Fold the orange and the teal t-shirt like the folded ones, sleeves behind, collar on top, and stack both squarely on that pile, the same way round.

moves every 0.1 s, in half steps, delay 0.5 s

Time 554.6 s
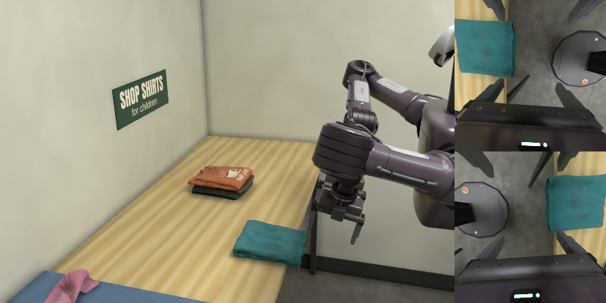C520 R575663544478597493407481530109e609571615 L565663514486597519593520470110e551570437

hold
R500500500502500504500 L500500500502500504500
R498502501502500506500 L498502501502500506500
R496504502503500507500 L494504502503500507500
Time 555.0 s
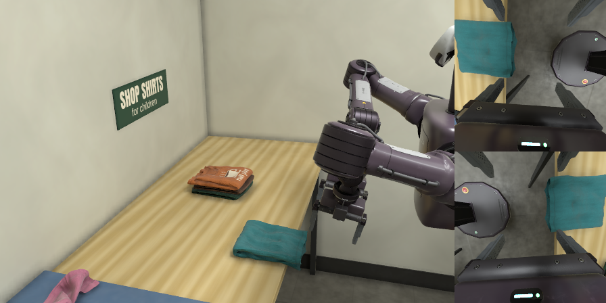C520 R576663543477597493407480530109e609571615 L567663513485597519593520469110e551570436

R493504505503500512500 L493506505505500511500
R492508506504500514500 L492508506504500514500
R492510506504502514500 L490508507504500514500
R489512505504500516500 L487510505504500516500
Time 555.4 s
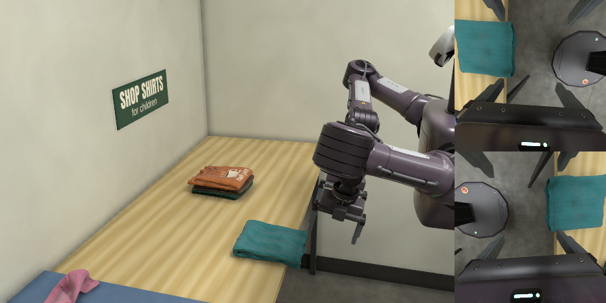C520 R576663544476597494407479530109e609571615 L566663514484597520593522470110e551570437

R487512505507500517500 L487514505505502517500
R485514506508500518500 L485516506508502518500
R483516507507500521500 L483518507509500520500
R483520507507500521500 L483518507507500521500
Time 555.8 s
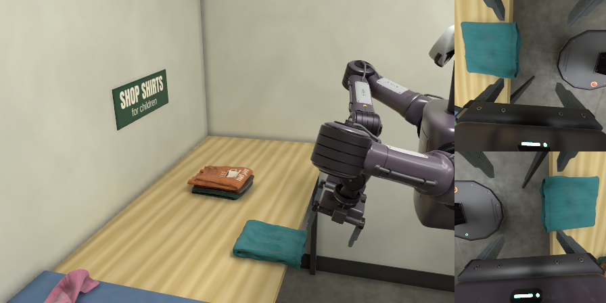C520 R574665545468595496409470530109e608572614 L564665515476594522591530470110e550571440

R483520507507502521500 L482520508506500519500
R483520505507502521500 L482520508508500518500
R483522505506500519500e476518480 L483522507508500518500e494518531
R483524505506500519500e480518484 L483524505506500519500
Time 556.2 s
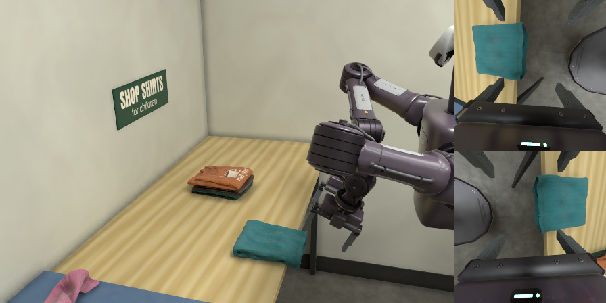C520 R570668546455589500414457528109e604574611 L560668516464589527585544472110e549573445

R483526507506500519500 L482526508506502519500
R482530508506498519500 L482530508508502518500
R483536505503498518500 L483536505510502518500
R483538505503498518500 L483538507509502516500e495524519
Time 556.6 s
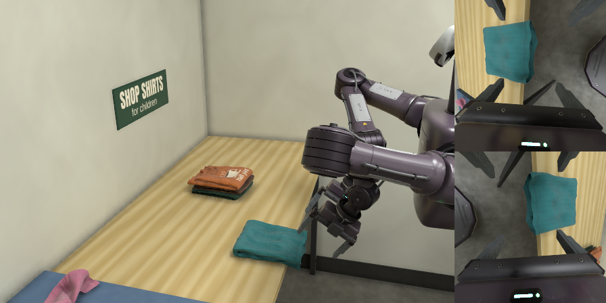C520 R566673548442581505422443526109e598578606 L556673518451581531578557474110e547577452

R483536505505498517500 L482536508507502517500e500512535
R481532506505498517500 L482532508507502517500e503504547
R478526505503498518500 L481526506507500517500e509500553
R476516506504500514500 L477516508505500513500e512488554
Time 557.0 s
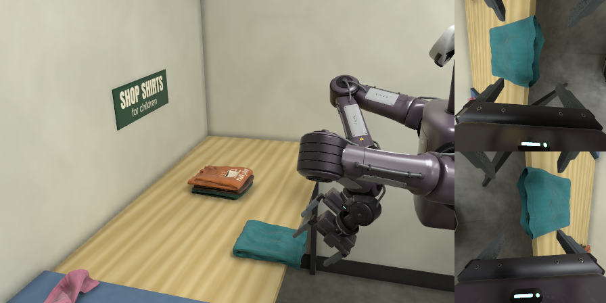C520 R561680550431572508431431523109e594585603 L551680520440572536569569477110e545584457

R477508508503500507500 L475510508503502507500e513474551
R479506507e492476477 L478504509502502504500e512474528
R482504503e511492521 L482502508e500490489
R482502503e535516568 L483502507e488508451
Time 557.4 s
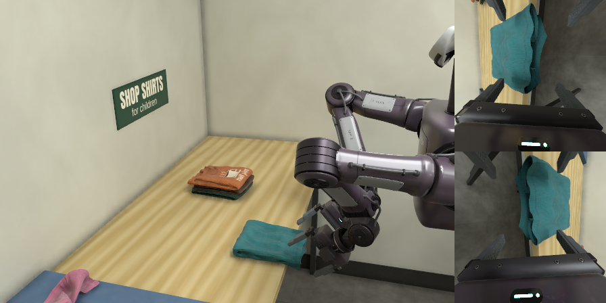C520 R556688551421561509441421519109e588587595 L546688521432561541559578480110e546587465

R477500508e542524573 L480502509e485518435
R476498510e528514545 L478500509e491514449
R477498508e511502515 L477498508e496504476
R480498504e501496502 L481498506e499498494
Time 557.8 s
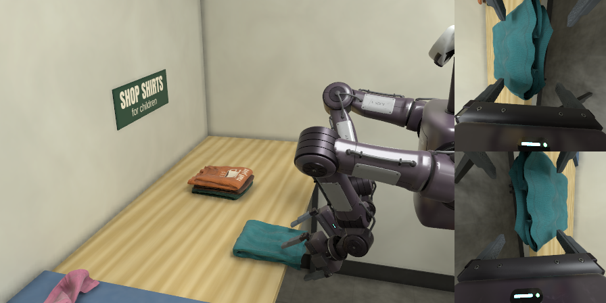C520 R551690553418557510445418518109e588585594 L541690523429556542554582481110e547584469

R484500504e499496498 L484500504e499500503
R487500505e500498500 L489500505
L493498503
R500498500
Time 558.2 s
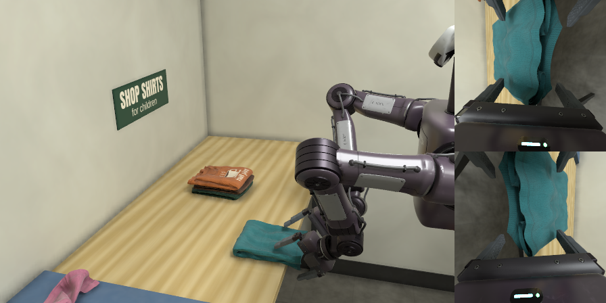C520 R546691555418557510445418518109e594589605 L536691525429557542554582481110e545587458

hold
hold
hold
R502490499499500503497 L503490501500498500497
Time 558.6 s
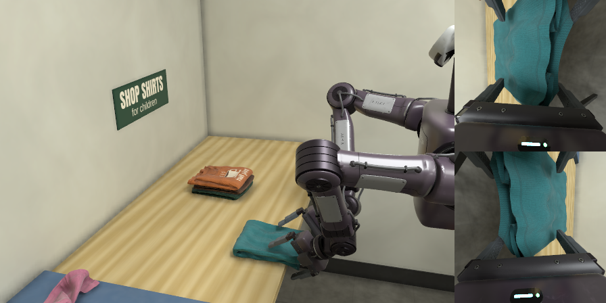C520 R542691556418557510445418518109e594588605 L532691526429557542554582481110e545586458

R501484497499500503494 L504484500
R501482497 L503482497
R502484499500500500491 L501482497
R502484499 L502484499501500502494
R502486499500500500493 L503486501503500501487
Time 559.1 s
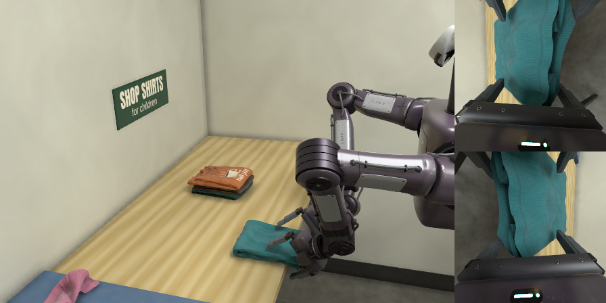C520 R542691556418557509445418518109e594588605 L532691526429557542554582481110e545586457

R504486498 L502486499
R504486498500500500492 L504486498500500500491
R504488500 L506488498
R506488498501500502491 L507490497500500500492
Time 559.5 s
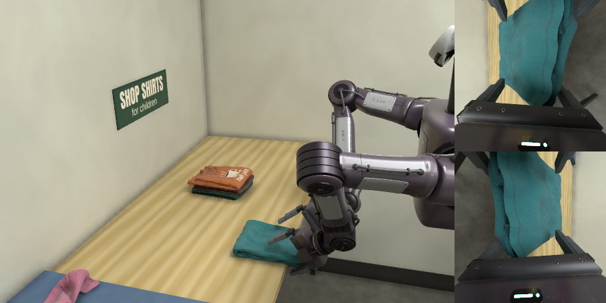C520 R542687556418556509446418518100e596587608 L532687526429557542555582482101e545586453

R507488497 L506490498500500500500
R507492497500500500491 L506490498500500500491
R506494498 L508494499
R507496497500500500491 L508496499500500500491
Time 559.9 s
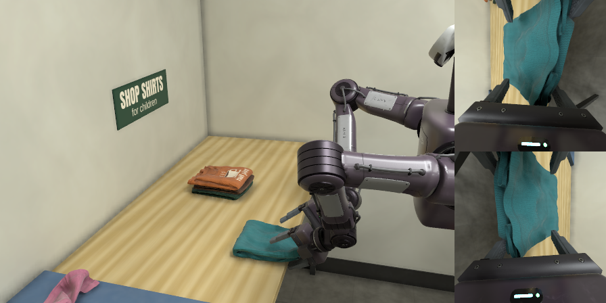C520 R542684556418556509446418519085e598587610 L532684526429556542554582482085e545585451

R507498497 L507498497
R507500497500500500490 L507500497500500500490
R507502497 L507502497
R507504497500500500491 L508502499500500500490
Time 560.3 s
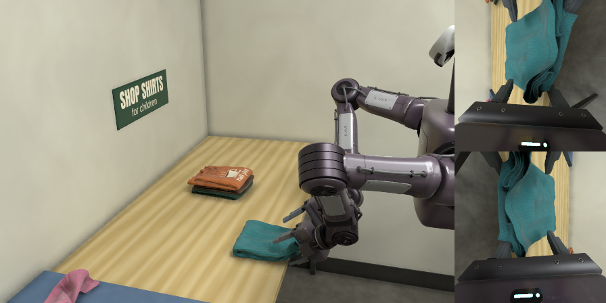C520 R544682555418556509446418518067e600587611 L534682525429556542554582482068e545585449

R507504497 L506504499
R508506499500500500490 L506506498500500500490
R508508499 L507508497
R507508497500500500490 L507508497501500502490
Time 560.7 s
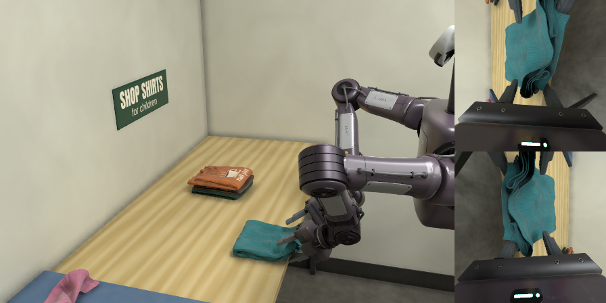C520 R545682555418556509446418519048e599587611 L535682525429556542555582482049e545586449

R507510497 L507510497
R507512497500500500490 L508512499500500500492
R507514497 L509514496
R507514497 L507514497
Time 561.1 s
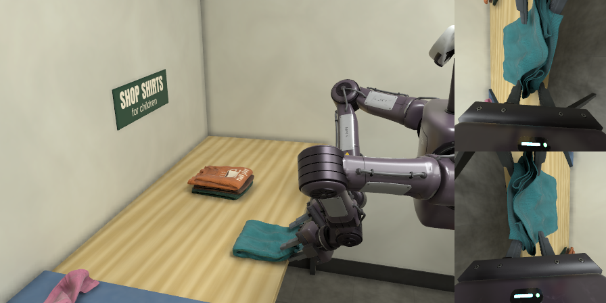C520 R546684555418556509446418519029e598587610 L536684525429557542555582482028e545586450

R506510499 L506510498
L504504498
R502500499500500500500
R502502499500500500495 L502500499500500500494
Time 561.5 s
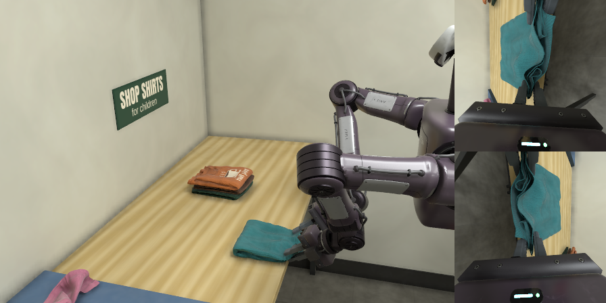C520 R547686554418556509446418518009e596588607 L537687524429556542554582482011e545587454

R502502499500500500495 L502500499500500500494
R502500499499500498495 L502500499500500500494
hold
L503500501499500498495
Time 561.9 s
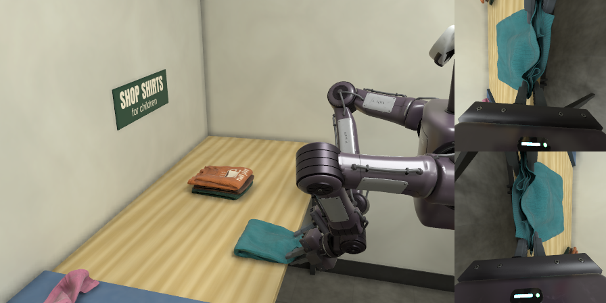C520 R548688554417556509446418519010e595588605 L538688524429556542554582482011e545587455

R504504500
hold
hold
hold
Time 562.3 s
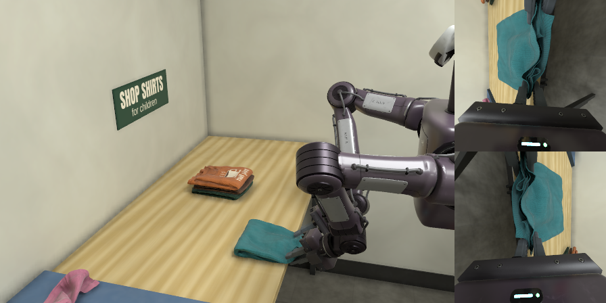C520 R548688554417555509447417519008e595588606 L538688524428555542554583483008e545587456

hold
hold
hold
hold
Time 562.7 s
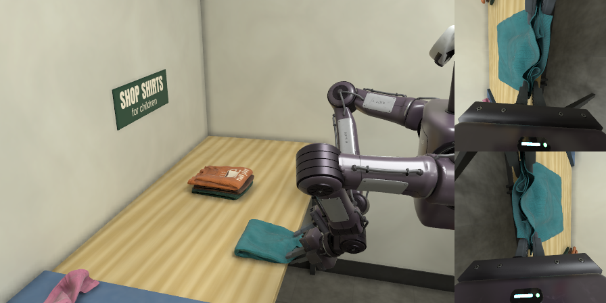C520 R548688554417555509447417519008e594588605 L538688524428556542554582483008e545588455

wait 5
R502500499500500496500 L501498497498500496500
R502494499499500494500 L499492498498500494500
R500490500497498493500 L498488501497500493500
R498486501496498491500 L498486501497500493500e502502469
R496482502498500490500 L496482500497500493500e506500467
R497478503498500490500 L494478502496500491500e504508459
R497474503497500488500 L494474502495500489500e506510458
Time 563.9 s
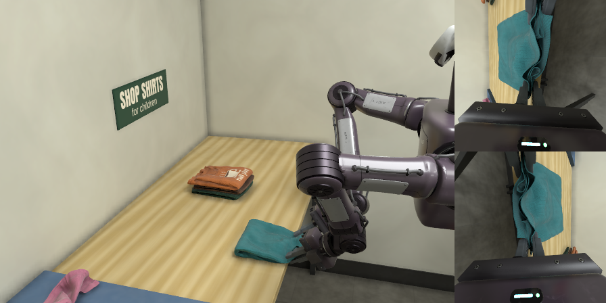C520 R548687554418556509446418519008e597589608 L538687524429557542555582482008e545588452

R494472502495500489500 L494472501497500488500e505502465
R494470502495500489500 L494470501497500488500
R496468500496500486500 L496468500495500487500
R496468502496500484500 L496466500494500485500
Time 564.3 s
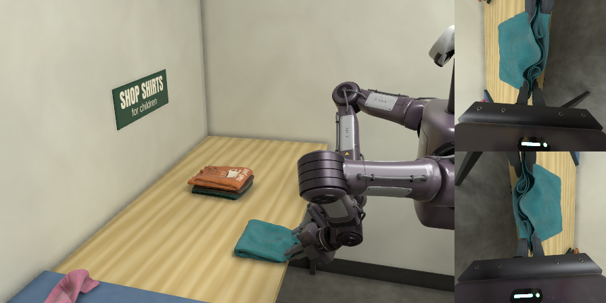C520 R547684554422562508441422520007e604592616 L537684524433562541560578480007e545589444

R496466502496500484500 L496464500494500485500
R498464501496500484500 L498464501494500485500
R500464500496500484500 L500464500496500484500
R503464501496502484500 L502464499496500484500
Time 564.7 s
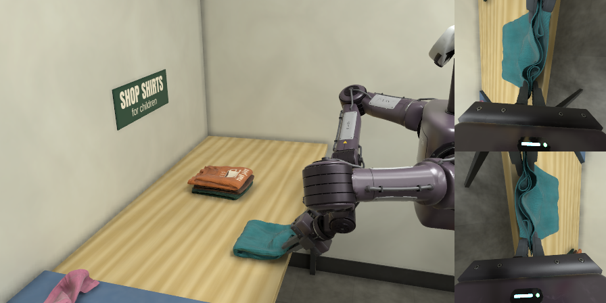C520 R546678555427569505434428522007e609594620 L535678525439569539566571478007e546588437

R502464499496502486500 L502464499494500485500
R501464497496500484500 L504464498494500485500e506472499
R502464499496500484500 L504464500496500484500
R504462498496500484500 L504464500496500484500
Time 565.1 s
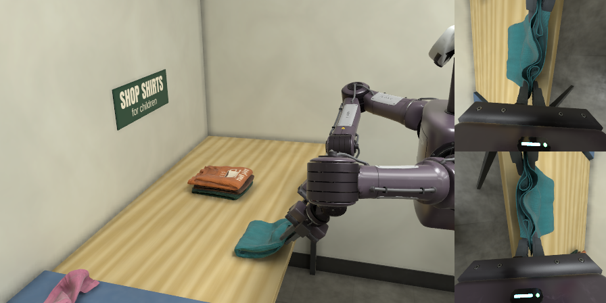C520 R545671555436577503426438524007e610589621 L534670525447577536574562474007e548584435

R506464498496500484500 L504464498494500485500
R506462498496500484500 L504462498494500485500
R506464498494500485500 L506464498494500485500
R504464498494500485500 L506464499494500485500
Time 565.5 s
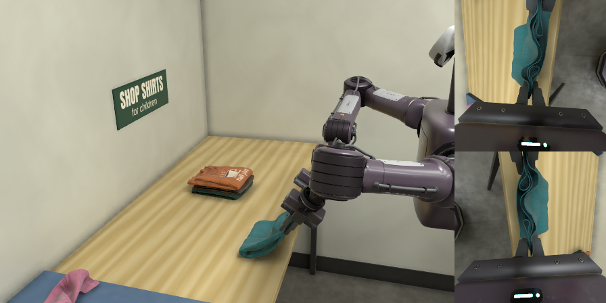C520 R545663555446584500419448527007e610584620 L534662525457584533581552472007e549578434

R506464498496500484500e501468491 L506462499496500484500
R506462498496500484500e503454486 L506462498496500484500
R507462497496500484500e504456485 L507462497496500484500e507480506
R509462496496500484500e506458484 L507462497494500485500e509468511
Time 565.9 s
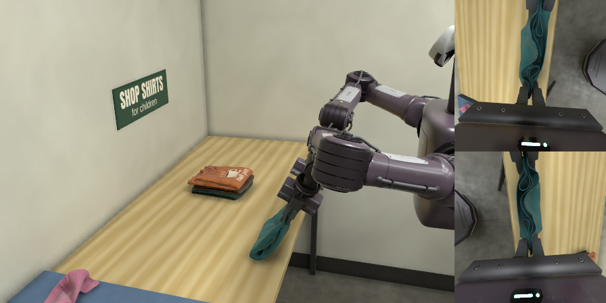C520 R545655555456590497414458529007e611580620 L535654525467590529586541470007e551574433

R509460496494500485500e506458484 L510462498494500485500e514464512
R511460495494500485500e508460483 L514462496495500487500e512470508
R516462496496500486500e507460482 L516462496495500487500e514470507
R517462495496500486500e508464483 L517462493496500486500e516466506
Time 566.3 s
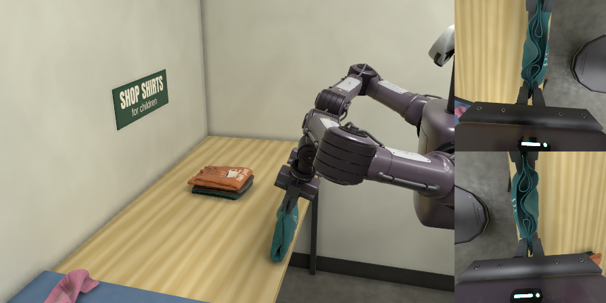C520 R546647555466594494410470530007e612572618 L536646524478594526590530469007e552570434

R519464494496500486500e507472486 L518464492496500486500e513472505
R520466491496500486500e507474486 L521466493495500487500e514474507
R521468493497500488500e511472485 L521468493495500489500e517472508
R519470494496500491500e508478488 L521472493496500491500e515476504
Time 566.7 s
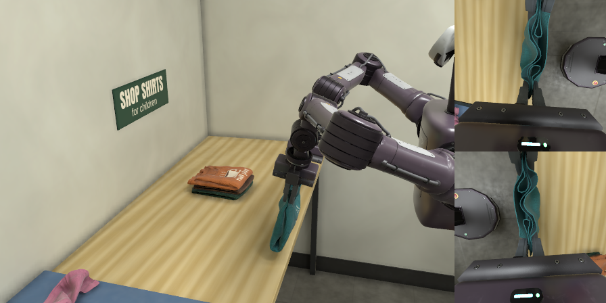C520 R548638554477597490407481531007e615562614 L538638524488597522593519468007e555562435

R519474494496500491500e503486492 L518474492496500491500e513478505
R517478495496500491500e502486490 L517476493496500491500e513478505
R515480494497500493500e504484490 L516480496497500493500e513482505
R513484495499500494500e504486490 L514484496498500494500e509490505
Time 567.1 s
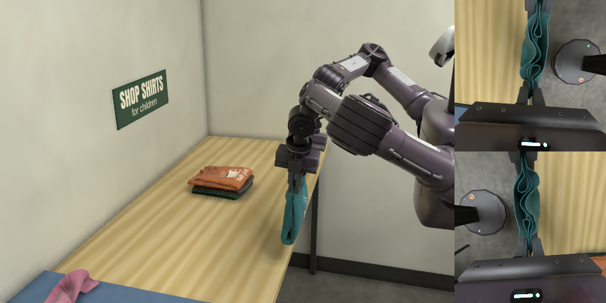C520 R552631552487598487405491532007e617555611 L542630523497598519594509468007e559556436

R511486495500500496500e504486490 L511486495498500494500e503494503
R507490497 L507492497
R504496498499500498500
hold
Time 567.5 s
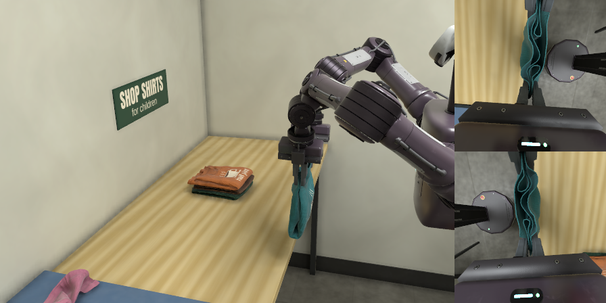C520 R556625551493598484405498532007e619552610 L545625521504599517595502468007e562551436

hold
hold
hold
hold
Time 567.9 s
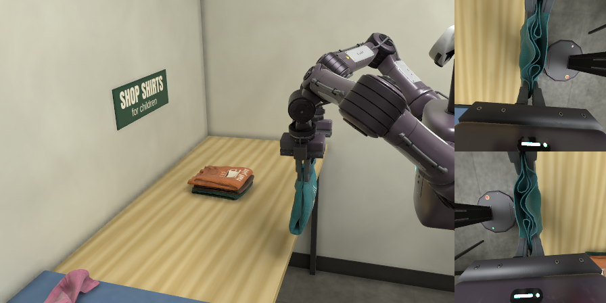C520 R557623551495599484405501532007e620550608 L547623521506599516595499468007e563550437

hold
hold
hold
hold
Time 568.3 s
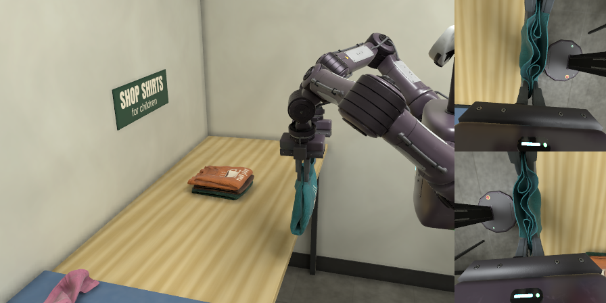C520 R557623551496599484405501532007e620550608 L547623521506599516595499468007e563550437

B502498500
B507492499
B513485498
B519479498
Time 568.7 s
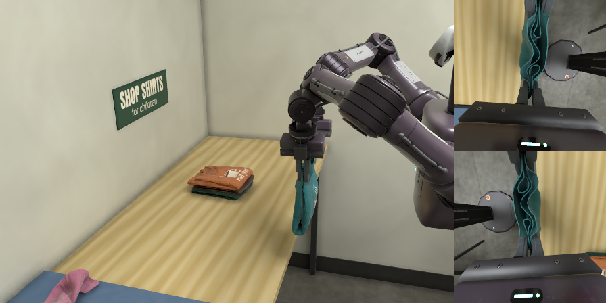C520 R557623551496599484405501532007e620550608 L547623521506599516595499468007e563550437

B525472497
B530466497
B535462496
B538458496
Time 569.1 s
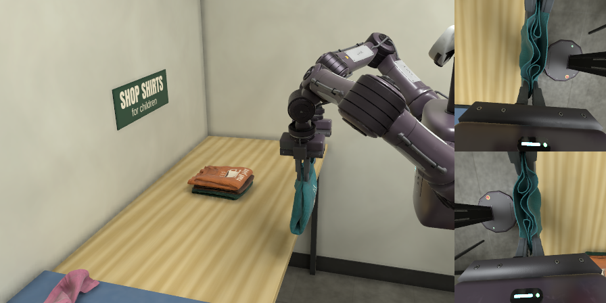C520 R556622552496599484405501532007e619550612 L546623523506598516595499467007e561550441

B541454495
B543452495
B544451495
B545450495
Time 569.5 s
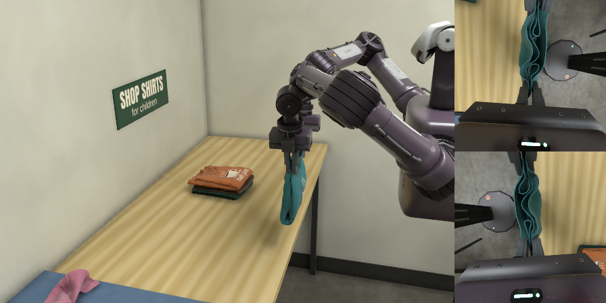C520 R549623571496599484406501533007e612550630 L539623541507599516594499467007e553550460

B544450495
B543451495
B541454495
B538457496
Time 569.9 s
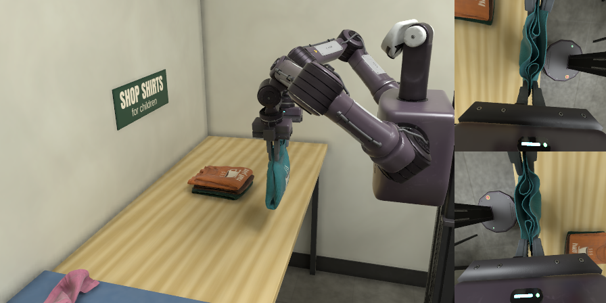C520 R539623597495599484406501534007e603550657 L528623568507599516594499465007e541550487

B535461496
B531466497
B526472497
B520477498
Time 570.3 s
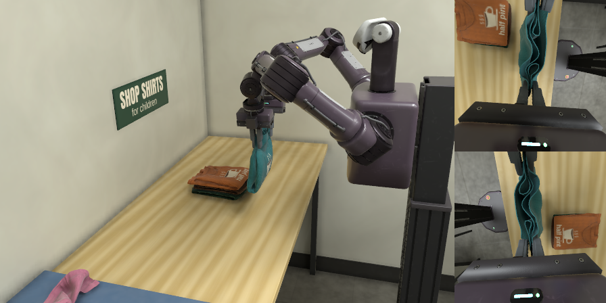C520 R529623627495599484407501536007e594550685 L518623597507599515593499464007e529550515

B514484498
B508491499
hold
R502498495
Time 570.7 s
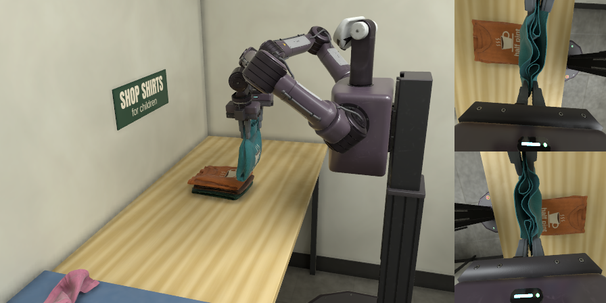C520 R522623649495599484407501537007e587550704 L510623620507599515593499463007e521550536

hold
hold
hold
hold
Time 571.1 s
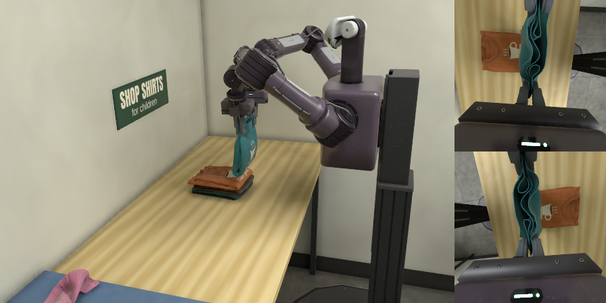C520 R519623657495599484407501537007e585550710 L507623628507599515593499462007e519550542

hold
hold
hold
hold
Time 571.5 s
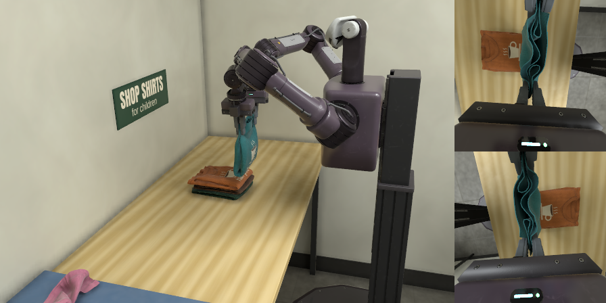C520 R519623656495599484407501537007e585550710 L507623627507599515593499462007e519550542

hold
hold
R504502500 L504502500
R507506501 L507506501
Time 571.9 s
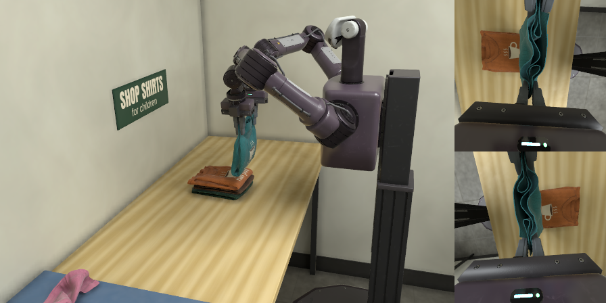C520 R519623656495599484407501537007e585550710 L507623627507599515593499462007e519550542

R507508501 L509508501
R508510503 L510508502
R508512503 L508510503
R508512503 L509514505
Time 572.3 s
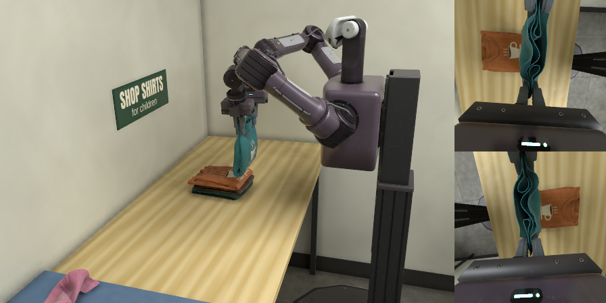C520 R519623656495599484407501537007e586550710 L507623627507599515593499462007e519550542

R508514503501500502500 L509514505503498501500
R506516504 L506514504
R506514504 L505514502
R503514503 L501516502
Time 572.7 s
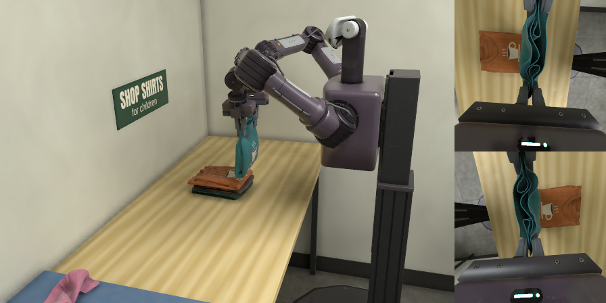C520 R520625657495599484407501537007e586551712 L509625628507599515593499462007e518551543

R495514504499500498500 L495514504499500498500
R489514505 L489512505
R483512507499500498500 L483512507499500498500
R478512509499500498500 L477514508499500498500
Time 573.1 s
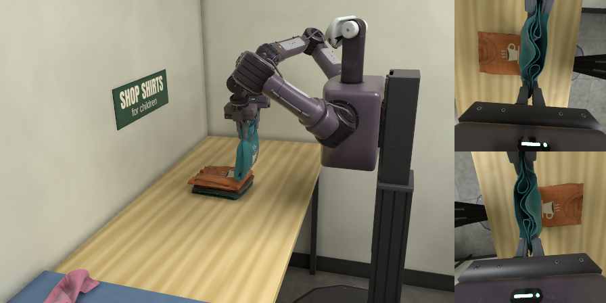C520 R521629658494599484407500537007e587553714 L510628629506598516593500463007e516553543

R473512509 L473512509499500498500
R472512510499500498500 L472512510499500498500
R472512510 L472514510499500498500
R472514510499500498500 L474514511499500498500
